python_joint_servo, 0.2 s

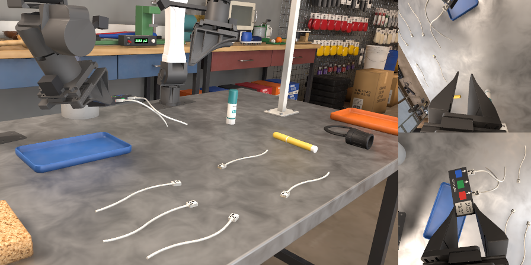R joints 6 -5 120 63 59 75, 287 -153 119, -2 52 -86, 93 32 17, 39. L joints 24 -3 98 70 77 72, 305 104 183, 15 -31 -94, -70 64 -32, 26. Camera 876 -595 288, -58 76 -30, 78 62 6
right.servo_j([0.099, -0.081, 2.093, 1.096, 1.029, 1.307])
right.gripper.move(0.039)
left.servo_j([0.423, -0.054, 1.703, 1.219, 1.348, 1.264])
left.gripper.move(0.026)

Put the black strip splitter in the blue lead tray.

right.servo_j([0.038, -0.145, 2.197, 1.082, 1.012, 1.380])
right.gripper.move(0.029)
